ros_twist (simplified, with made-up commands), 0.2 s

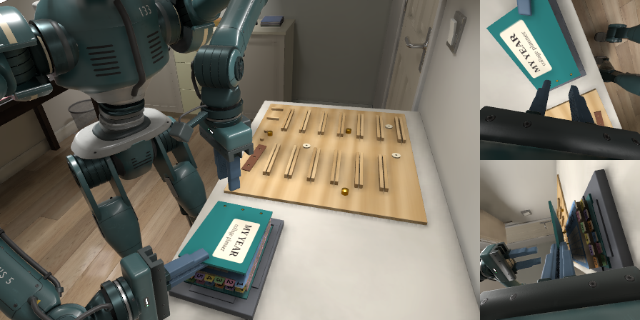R 539 -149 83, 7 99 -13, 5 -14 -99, 3. L 479 -26 154, 0 -1 -100, -98 21 0, 32. Base. Camera 863 -327 521, -63 54 -56, 68 73 -6

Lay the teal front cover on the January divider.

right_twist: {linear: {x: 0.001, y: -0.003, z: -0.014}, angular: {x: 0.00, y: 0.00, z: 0.00}}
right_gripper: {position: 0.000}
left_twist: {linear: {x: 0.000, y: 0.000, z: 0.000}, angular: {x: 0.00, y: 0.00, z: 0.00}}
left_gripper: {position: 0.032}
cmd_vel: {linear: {x: 0.000, y: 0.000}, angular: {z: 0.00}}
